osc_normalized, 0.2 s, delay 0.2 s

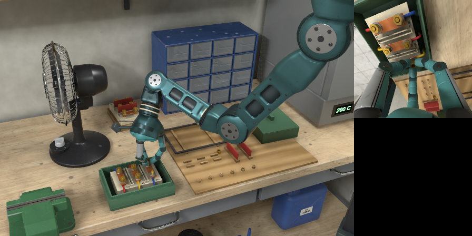R 504 89 81, 0 0 -100, 17 -99 0, 10, tips 0 -13 152, 12 7 152, -12 7 152. Base. Camera -112 836 833, 48 -70 -53, -82 -57 2

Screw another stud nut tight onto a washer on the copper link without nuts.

[0.000, 0.000, -0.003, 0.000, 0.000, 0.000, 1.00, 0.000, 0.000, 0.000, 0.000, 0.000, 0.000, 0.000, 0.000, 0.000, 0.000, 0.000, 0.000]
